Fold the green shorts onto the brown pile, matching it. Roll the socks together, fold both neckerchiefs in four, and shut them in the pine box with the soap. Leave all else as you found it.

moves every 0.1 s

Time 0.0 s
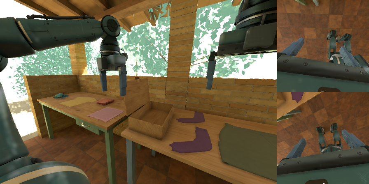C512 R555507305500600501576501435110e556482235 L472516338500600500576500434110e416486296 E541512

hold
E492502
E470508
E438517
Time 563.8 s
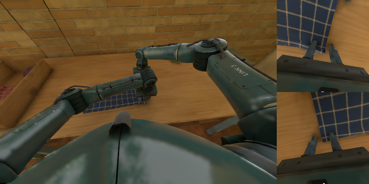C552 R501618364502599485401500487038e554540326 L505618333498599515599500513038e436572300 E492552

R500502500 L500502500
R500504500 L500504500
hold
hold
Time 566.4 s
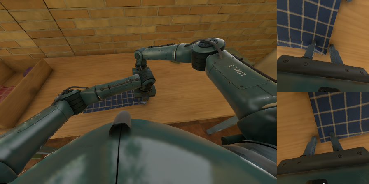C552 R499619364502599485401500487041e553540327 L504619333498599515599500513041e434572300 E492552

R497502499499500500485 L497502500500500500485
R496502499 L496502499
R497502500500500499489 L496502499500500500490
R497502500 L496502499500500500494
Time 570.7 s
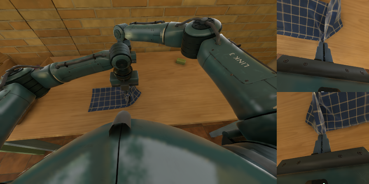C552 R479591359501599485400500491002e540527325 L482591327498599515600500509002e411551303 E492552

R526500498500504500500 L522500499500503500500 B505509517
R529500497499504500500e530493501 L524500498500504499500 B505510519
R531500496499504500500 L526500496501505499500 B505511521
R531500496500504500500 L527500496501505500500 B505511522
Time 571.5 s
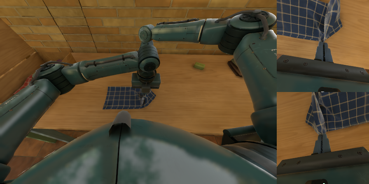C552 R506591356499599484400500504002e569523324 L505591324500599516600500497002e431550308 E492552

R534499493500505499500e533498490 L529500493500505499500 B507512524
R534500493500504500500e532498489 L528500493500505499500 B507512523
R532500492499504500500 L527500493500505500500 B506512522
R530500491499504500500 L526500493500504500500 B505511521
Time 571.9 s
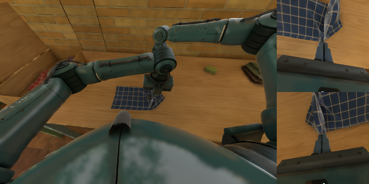C552 R520591353498599484401500510002e582521319 L517591321502599515599500489002e442550308 E492552

R528500491500504500500 L524500492500504500500 B505511520
R526500492500504500500 L522500493500504500500 B505510519
R524500493500504500500 L520500494500503500500e518496498 B505509518
R521500493500503500500 L518500494500503500500e516495498 B504508516
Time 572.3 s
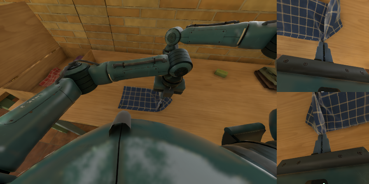C552 R532591350497599485401500516002e593522314 L527591319502599515599500484002e451549307 E492552

R518500494500503500500 L516500494500503500500 B504507513
R515500495 L513500495 B503505511
R512500496500502500500 L510500497500501500500 B502504509
R509501496 L507500497500502500500 B501503507
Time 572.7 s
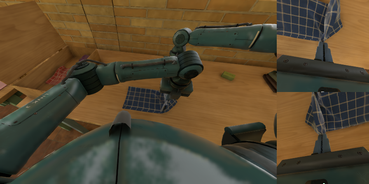C552 R539591348497599485402500520002e599522310 L533591316503599515598500481002e457548306 E492552

R505500497 L504499498 B501502504
R502500499 L502500499
L501500500
hold
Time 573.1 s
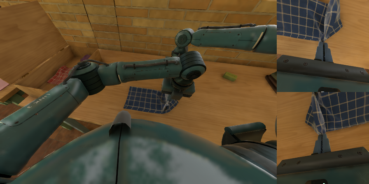C552 R540591347497599485402500520002e600522309 L534591316503599515598500479002e458548306 E492552

R500500500
hold
hold
R496497501 L496497501
R491495501500500499500 L492495501
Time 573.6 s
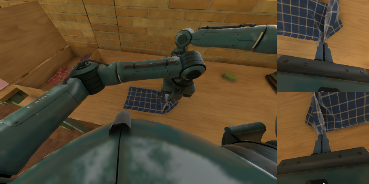C552 R539591347497599485402500520002e599522309 L533591316503599515598500479002e457548307 E492552

R486492503 L486493502500500499500
R482491504500500499500 L482491502500500498500
R478492504500500498500 L479492503
R476494504499499498500 L477494503499500499500
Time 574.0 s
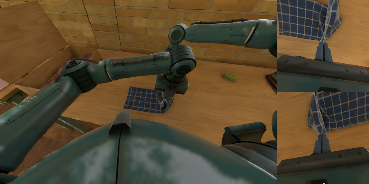C552 R532587348499599485402502520002e593521313 L526587317505599515598498480002e449548308 E492552

R476498504499499498500 L476498504499500498500
R476502504500500498500e476496512 L477502504499500497500
R477508504500500497500 L478508503499501497500
R478512504500499497500 L479513502499501497500
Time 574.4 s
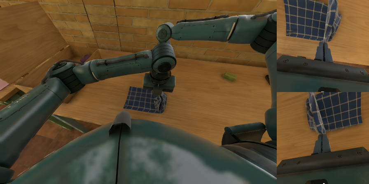C552 R522588350502599484402506519002e583520319 L516588318509599514598494479002e438550308 E492552

R479517503499499497500 L479517503499500497500
R479519504499500497500 L480519503499500497500
R479520503500500496500 L480520503500501497500
R479519503500499496500 L480519502500501497500
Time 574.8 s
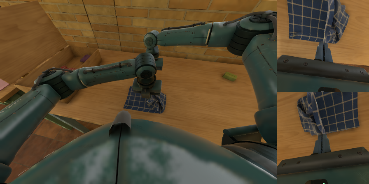C552 R513596351508598482402511519002e571524323 L507596320514598513597489478002e426556306 E492552

R480518503500499497500 L480518503499500496500
R480517504500499497500 L480518503499500496500
R480517504500500496500e469509505 L480518502499501497500
R480517503499500496500e469508503 L480517502499501497500
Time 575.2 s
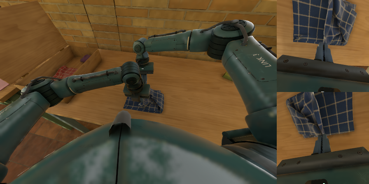C552 R504604352513597482403516517002e559528326 L499604321519597512596484478002e415561301 E492552

R480517503499499497500 L480517503499500496500
R479516504500499497500 L479517503500500496500
R478515504500499497500 L479516503500501497500e476503487
R478514505500499497500 L479514503499501497500
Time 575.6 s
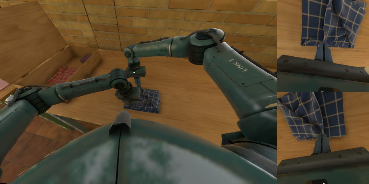C552 R494611354518596481404521516002e545534326 L490611322524596511595479477002e405565295 E492552

R480512504500500497500 L480511504
R482510503500500497500 L482510503499500498500
R486507503 L486507502500500498500
R491505502 L490505501
